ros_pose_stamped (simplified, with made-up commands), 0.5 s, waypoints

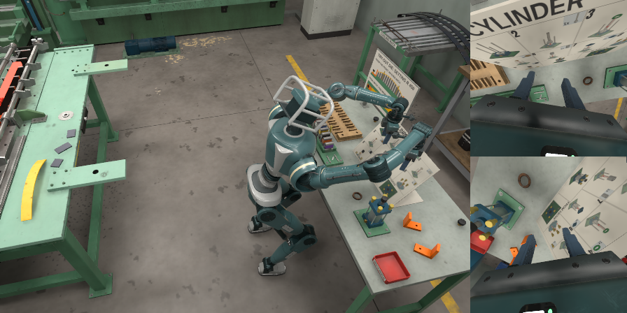R 500 -233 1105, 0 0 -100, 57 82 -1, 54. L 517 -35 1085, 0 0 -100, -38 -92 0, 54. Base. Camera -432 -1088 2229, 10 67 -73, 99 -16 -1
right_pose: {position: {x: 0.5003, y: -0.2331, z: 1.1053}, orientation: {x: -0.298, y: -0.955, z: 0.003, w: 0.002}}
right_gripper: {position: 0.0542}
left_pose: {position: {x: 0.5171, y: -0.0351, z: 1.0851}, orientation: {x: -0.981, y: 0.196, z: 0.001, w: 0.002}}
left_gripper: {position: 0.0540}
base: {forward: 0.0000, left: 0.0000, turn_left: 0.000}

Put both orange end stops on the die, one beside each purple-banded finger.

right_pose: {position: {x: 0.5002, y: -0.2334, z: 1.1052}, orientation: {x: -0.298, y: -0.955, z: 0.002, w: 0.002}}
left_pose: {position: {x: 0.5171, y: -0.0355, z: 1.0848}, orientation: {x: -0.981, y: 0.196, z: 0.001, w: 0.002}}
base: {forward: 0.0057, left: -0.0859, turn_left: -0.032}
